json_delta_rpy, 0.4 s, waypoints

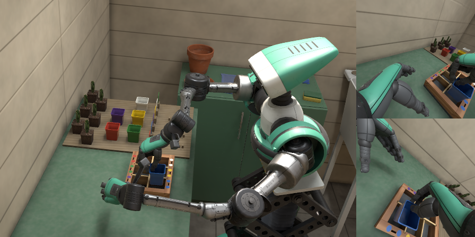R 539 125 975, -2 0 -100, 98 -17 -2, 0, tips 15 40 125, 24 52 125, 6 54 125, -10 43 56, -22 42 51. L 621 252 983, -34 -61 -72, -87 49 0, 96, tips 15 12 123, 21 -106 124, 4 -106 125, -13 -107 122, -28 -104 102. Base. Camera 632 1388 1964, -12 -84 -52, -99 9 7

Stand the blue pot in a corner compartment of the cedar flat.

{"right": {"position": {"x": -2.5, "y": 0.9, "z": -36.3}, "rotation": {"roll": 0.2, "pitch": 1.1, "yaw": -2.4}, "thumb": {"thumb_x": 1.1, "thumb_y": 12.0, "thumb_z": -4.2}, "index": {"index_x": -1.5, "index_y": -5.9, "index_z": -2.0}, "middle": {"middle_x": 0.2, "middle_y": -5.1, "middle_z": -2.6}, "ring": {"ring_x": -0.1, "ring_y": 0.2, "ring_z": -0.1}, "little": {"little_x": 0.7, "little_y": -0.8, "little_z": 0.8}}, "left": {"position": {"x": 0.1, "y": -0.2, "z": 0.0}}, "base": {"forward": 0.1, "left": -0.2, "turn_left": 0.0}}
